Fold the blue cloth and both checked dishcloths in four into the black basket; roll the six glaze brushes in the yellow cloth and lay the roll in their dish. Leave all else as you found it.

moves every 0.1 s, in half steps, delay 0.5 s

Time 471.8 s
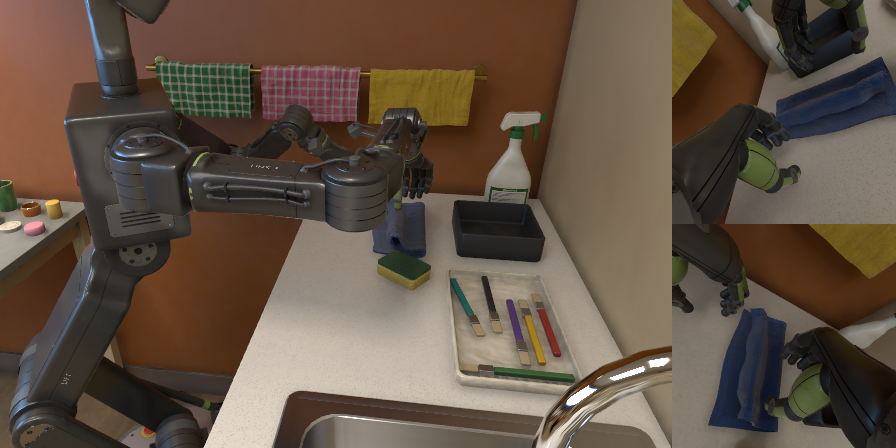C527 R534618507500600500537500593057t515511624i521583625m504583626r487583622l472586609e503573412 L506627531513599503404513474036t515479624i521428625m504428625r488427622l472425609e430623568

R503536527501484498500e500518539
R502522517501492498500
hold
R497498498500500500500
hold
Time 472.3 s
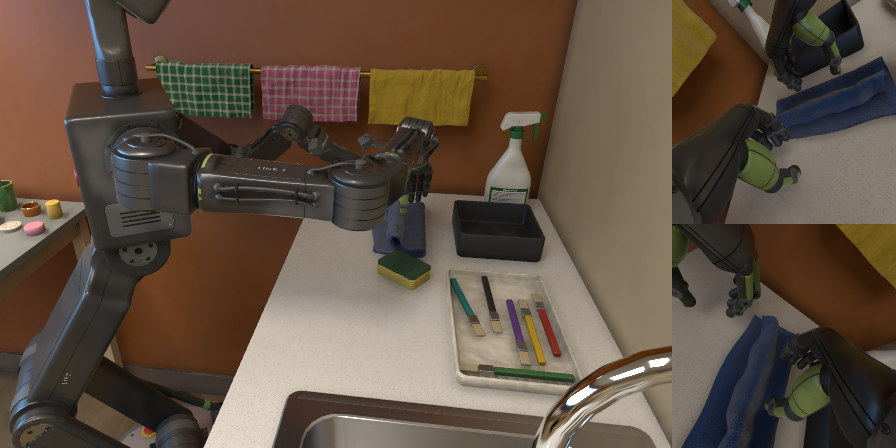C527 R537626516500600500519500598057t515511624i521583625m504583626r487583622l472586609e504579423 L506627531513599503404513474036t515479624i521428625m504428625r488427622l472425609e430623568

R498498499
R504506498
R509514496
R509518496
R506516497500502500500
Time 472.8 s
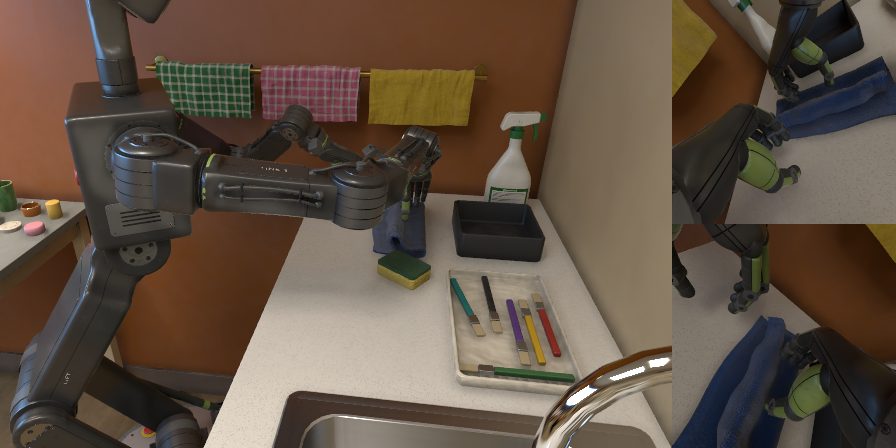C527 R538631520500600500511500599057t515511624i521583625m504583626r487583622l472586609e504581428 L506627531513599503404513474036t515479624i521428625m504428625r488427622l472425609e430623568

R502516497
R498518499
R496518500
R493518500
R488518500
